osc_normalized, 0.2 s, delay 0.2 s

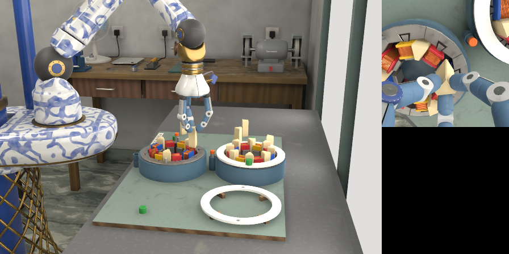R 465 -166 140, 1 0 -100, 30 -95 0, 11, tips 0 -13 146, 12 7 146, -12 7 146. Base. Camera 421 -1359 528, 3 95 -31, 100 -4 -1

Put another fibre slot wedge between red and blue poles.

[0.000, 0.001, -0.027, 0.006, 0.014, -0.001, 1.00, 0.000, 0.000, 0.000, 0.000, 0.000, 0.000, 0.000, 0.000, 0.000, 0.000, 0.000, 0.000]
